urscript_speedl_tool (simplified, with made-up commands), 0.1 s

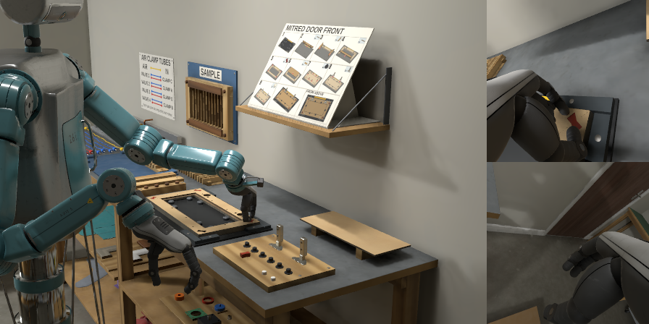R -140 540 1130, 0 100 0, 95 0 -31, 55, tips 15 12 124, 21 82 125, 4 82 126. L 19 648 1776, 8 99 -5, -25 -3 -97, 12, tips 18 -27 107, 18 -64 109, 7 -44 63. Base. Camera 656, 0 25 97, 100 0 0

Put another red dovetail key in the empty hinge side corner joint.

right: speedl(in_tool([0.000, 0.000, 0.000, 0.00, 0.00, 0.00]), a=5)
right: rq_move(108)
right: set_thumb([0.000, 0.000, 0.000])
right: set_index([0.000, 0.000, 0.000])
right: set_middle([0.000, 0.000, 0.000])
left: speedl(in_tool([0.006, 0.020, -0.018, 0.00, 0.00, 0.00]), a=5)
left: rq_move(200)
left: set_thumb([-0.005, 0.017, -0.001])
left: set_index([-0.005, -0.028, -0.005])
left: set_middle([0.000, 0.000, 0.030])
set_base([0.000, 0.000, 0.00])
